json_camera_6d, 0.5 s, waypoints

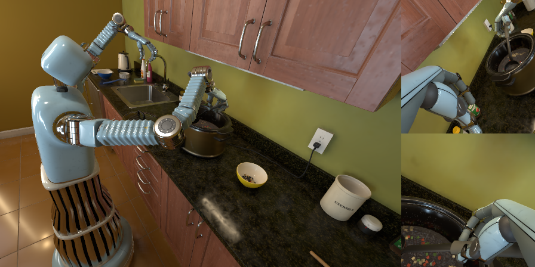R 61 -133 948, -34 74 58, 78 -12 61, 12, tips 17 73 126, 25 105 127, 6 99 125, -11 97 122, -28 100 106. L -347 -478 1142, -13 85 52, -98 -17 3, 46, tips 16 -58 127, 25 -120 127, 6 -121 127, -11 -121 123, -27 -124 106. Camera 652, 13 -85 -52
{"right": {"position": [0.061, -0.133, 0.948], "rotation": [-0.523, -0.658, 0.542, 0.783, -0.119, 0.610], "gripper": 0.012, "thumb": [0.017, 0.073, 0.126], "index": [0.025, 0.105, 0.127], "middle": [0.006, 0.099, 0.125], "ring": [-0.011, 0.097, 0.122], "little": [-0.028, 0.100, 0.106]}, "left": {"position": [-0.347, -0.478, 1.142], "rotation": [-0.118, 0.505, -0.855, -0.985, -0.172, 0.034], "gripper": 0.046, "thumb": [0.016, -0.058, 0.127], "index": [0.025, -0.120, 0.127], "middle": [0.006, -0.121, 0.127], "ring": [-0.011, -0.121, 0.123], "little": [-0.027, -0.124, 0.106]}}

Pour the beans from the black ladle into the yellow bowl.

{"right": {"position": [0.062, -0.137, 0.944], "rotation": [-0.523, -0.657, 0.543, 0.783, -0.119, 0.610], "gripper": 0.000, "thumb": [0.020, 0.086, 0.122], "index": [0.023, 0.090, 0.122], "middle": [0.006, 0.098, 0.124], "ring": [-0.011, 0.097, 0.121], "little": [-0.027, 0.099, 0.105]}, "left": {"position": [-0.347, -0.478, 1.142], "rotation": [-0.113, 0.510, -0.853, -0.985, -0.172, 0.028], "gripper": 0.046, "thumb": [0.016, -0.059, 0.127], "index": [0.025, -0.120, 0.127], "middle": [0.006, -0.121, 0.127], "ring": [-0.011, -0.121, 0.123], "little": [-0.027, -0.124, 0.106]}}
